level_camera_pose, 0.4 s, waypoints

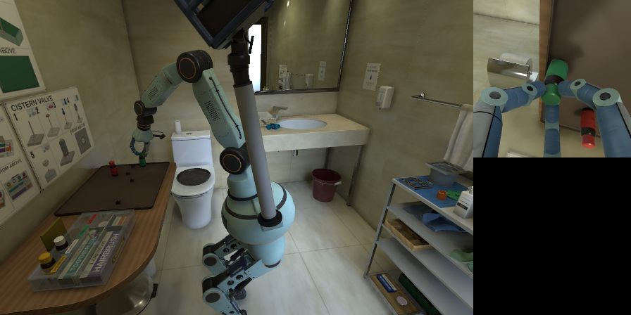R -493 439 1049, -31 94 14, -27 5 -96, 19, tips 0 -17 146, 14 8 146, -16 9 146. Base. Camera 516, -1 41 91, 100 2 0
R377610512469594514473505404019t500500500i500500500m500500500 B500500500

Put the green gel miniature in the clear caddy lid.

R377602510469594513474505403004t500506497i491495495m507495496
